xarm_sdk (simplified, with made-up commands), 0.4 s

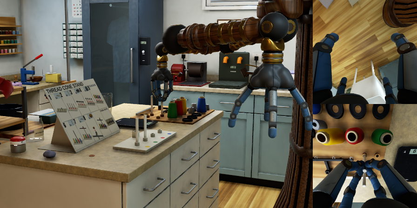R 671 -407 976, 0 0 -100, 84 54 0, 7, tips 0 -13 179, 13 0 178, 0 13 179, -13 0 179. L 150 747 1099, 0 0 -100, 0 -100 0, 195, tips 0 110 179, 110 0 179, 0 -110 179, -110 0 179. Base. Camera 248 2052 1376, 18 -97 -17, -98 -18 0
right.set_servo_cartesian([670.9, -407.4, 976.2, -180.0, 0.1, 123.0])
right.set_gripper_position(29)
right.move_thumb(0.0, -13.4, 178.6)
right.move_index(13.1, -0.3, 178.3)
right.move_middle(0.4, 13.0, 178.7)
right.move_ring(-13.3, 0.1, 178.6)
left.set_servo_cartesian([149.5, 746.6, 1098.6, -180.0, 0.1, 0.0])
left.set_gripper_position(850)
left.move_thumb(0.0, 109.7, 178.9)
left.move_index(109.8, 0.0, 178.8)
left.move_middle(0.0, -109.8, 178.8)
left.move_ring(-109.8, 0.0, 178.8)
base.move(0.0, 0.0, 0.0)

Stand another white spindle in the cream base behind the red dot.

right.set_servo_cartesian([670.1, -403.0, 1010.1, -180.0, 0.1, 123.0])
right.set_gripper_position(0)
right.move_thumb(0.0, -5.5, 174.2)
right.move_index(2.8, -0.2, 172.4)
right.move_middle(0.3, 1.0, 171.6)
right.move_ring(-1.6, 0.2, 171.8)
left.set_servo_cartesian([149.7, 746.6, 1098.5, -180.0, 0.1, 0.0])
base.move(-0.1, -0.1, 0.0)
